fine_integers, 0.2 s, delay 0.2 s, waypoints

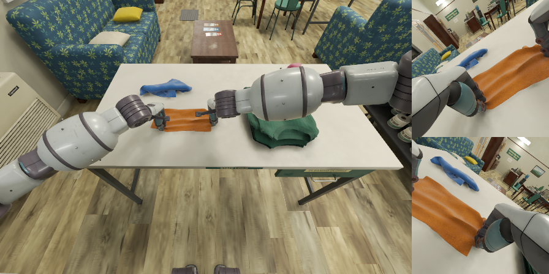R 706 -36 822, 2 1 -100, 99 11 2, 0, tips 21 48 154, 29 60 154, 6 62 155. L 679 208 822, 3 -1 -100, -100 -2 -3, 0, tips 21 -46 154, 30 -65 155, 6 -64 155. Base. Head 0 55. Camera 191 0 1422, 57 0 -82, 0 -100 0
70621,-3618,82160,20938,23325,297,0,2086,4809,15433,2944,5993,15396,598,6159,15506,67921,20792,82249,-22302,21955,-388,0,2117,-4603,15441,2994,-6462,15537,560,-6372,15466,0,0,0,-7,9606

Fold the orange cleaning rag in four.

71121,-3618,84660,20944,23312,270,20,2339,6947,14714,2878,4910,15005,656,5460,15168,68421,20792,84749,-22242,21941,-399,33,2317,-6786,14739,2905,-5133,15027,669,-5807,15181,9,3,0,-7,9587
